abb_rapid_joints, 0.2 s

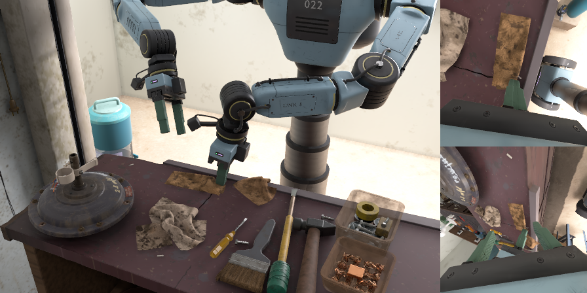R joints 84 65 -97 116 -107 44 -41, 477 -220 108, 45 40 -80, -86 -3 -50, 80. L joints 68 -4 -77 57 70 -80 149, 498 -87 15, 0 -18 -98, -100 -3 0, 0. Torso joints 312. Camera 1298 271 635, -78 -35 -52, -41 91 -1
T_ROB_R: MoveAbsJ [83.9,64.7,-96.8,116.5,-107.5,44.3,-40.9], vmax, fine, tool0;
T_ROB_R: g_MoveTo 79.6;
T_ROB_L: MoveAbsJ [68.1,-3.5,-77.5,57.2,69.5,-80.3,149.5], vmax, fine, tool0;
T_ROB_L: g_MoveTo 0.0;
Set_torso [311.8];

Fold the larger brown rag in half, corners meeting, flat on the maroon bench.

T_ROB_L: MoveAbsJ [68.4,-3.5,-77.3,57.5,69.7,-80.9,149.7], vmax, fine, tool0;
